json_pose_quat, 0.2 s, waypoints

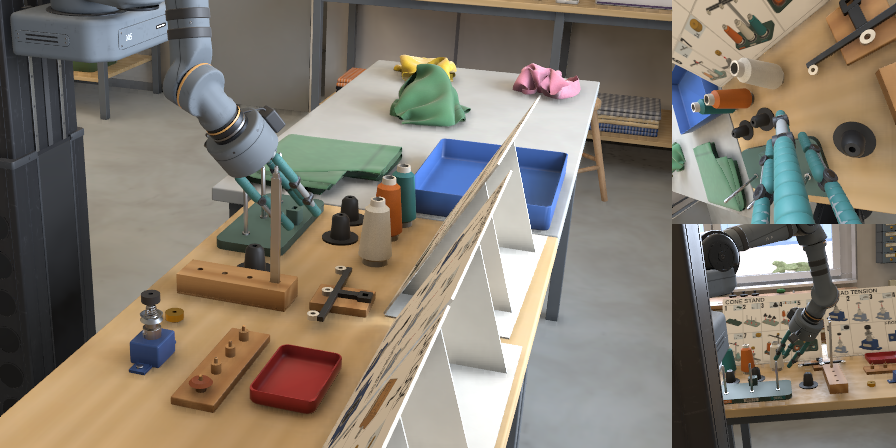R 567 -205 90, 42 47 -78, 37 -87 -32, 46. Base. Camera 1075 -1656 682, -27 89 -37, 95 30 3
{"arm": {"position": [0.567, -0.205, 0.090], "rotation": [0.211, -0.933, -0.143, -0.255], "gripper": 0.046}, "base": [0.000, 0.000, 0.000]}

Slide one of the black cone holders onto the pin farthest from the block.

{"arm": {"position": [0.567, -0.187, 0.090], "rotation": [0.217, -0.932, -0.142, -0.251]}, "base": [0.000, 0.001, 0.000]}
